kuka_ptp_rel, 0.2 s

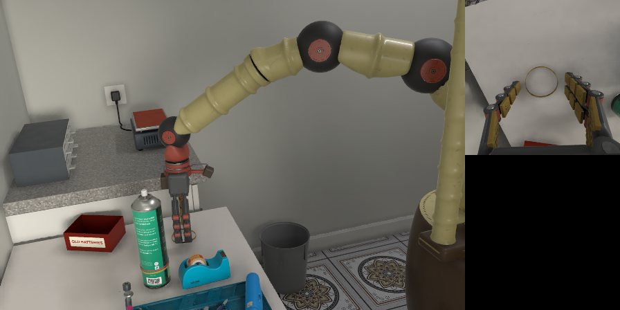R joints -61 50 18 57 1 54 -18, 398 674 781, 0 1 -100, -98 20 0, 85. Torso joints 142. Camera -675 798 1409, 90 -23 -37, -27 -96 -6

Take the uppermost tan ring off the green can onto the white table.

PTP_REL {A1 0.13, A2 -3.10, A3 -0.21, A4 1.75, A5 -0.01, A6 1.55, A7 -0.11}
